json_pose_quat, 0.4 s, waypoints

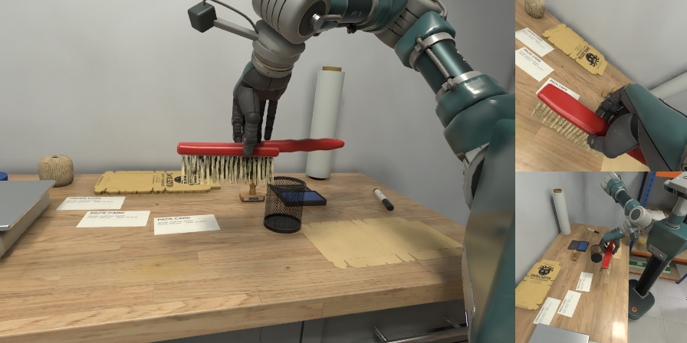R 432 -86 194, 2 0 -100, 71 -70 1, 30, tips 16 22 125, 20 68 126, 4 67 125, -12 66 122, -28 64 109. Camera 166 353 296, 46 -84 -28, -87 -50 8
{"arm": {"position": [0.432, -0.086, 0.194], "rotation": [0.004, 0.923, 0.386, 0.009], "gripper": 0.030, "thumb": [0.016, 0.022, 0.125], "index": [0.020, 0.068, 0.126], "middle": [0.004, 0.067, 0.125], "ring": [-0.012, 0.066, 0.122], "little": [-0.028, 0.064, 0.109]}}

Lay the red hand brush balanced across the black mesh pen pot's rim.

{"arm": {"position": [0.413, -0.180, 0.192], "rotation": [0.003, 0.922, 0.388, 0.005], "gripper": 0.017, "thumb": [0.015, 0.048, 0.117], "index": [0.020, 0.053, 0.121], "middle": [0.004, 0.061, 0.123], "ring": [-0.012, 0.062, 0.121], "little": [-0.028, 0.065, 0.109]}}
